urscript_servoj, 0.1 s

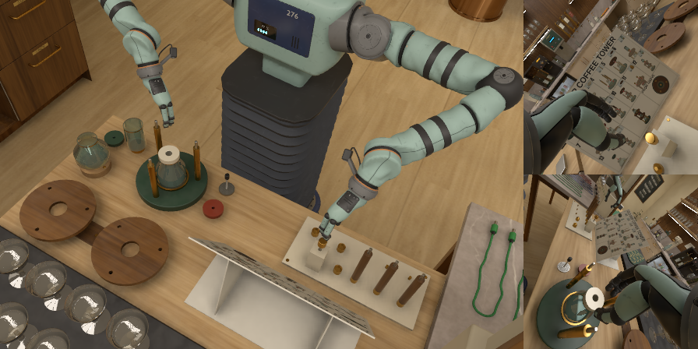R joints 77 82 -91 135 73 -37 36, 361 -167 228, 0 1 -100, 56 83 1, 32, tips 13 17 104, 17 62 105, 3 61 105. L joints 37 98 -51 123 73 -44 53, 421 356 231, 0 0 -100, -98 21 0, 30, tips 10 -18 104, 17 -61 106, 3 -61 105. Torso joints 311. Base. Camera 1005 438 1115, -56 -26 -79, -51 85 8
servoj([1.3412, 1.4303, -1.5800, 2.3562, 1.2684, -0.6536, 0.6240]) # right
rq_move(154) # right
set_thumb([0.013, 0.017, 0.104]) # right
set_index([0.017, 0.062, 0.105]) # right
set_middle([0.003, 0.061, 0.105]) # right
servoj([0.6490, 1.7073, -0.8979, 2.1504, 1.2777, -0.7610, 0.9335]) # left
rq_move(160) # left
set_thumb([0.010, -0.018, 0.104]) # left
set_index([0.017, -0.061, 0.106]) # left
set_middle([0.003, -0.061, 0.105]) # left
set_torso([0.311])
set_base([0.000, 0.000, 0.0000])

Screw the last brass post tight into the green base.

servoj([1.2669, 1.4900, -1.5691, 2.3572, 1.1649, -0.6484, 0.7247]) # right
servoj([0.6502, 1.7055, -0.8981, 2.1490, 1.2788, -0.7636, 0.9332]) # left
set_middle([0.004, -0.061, 0.106]) # left
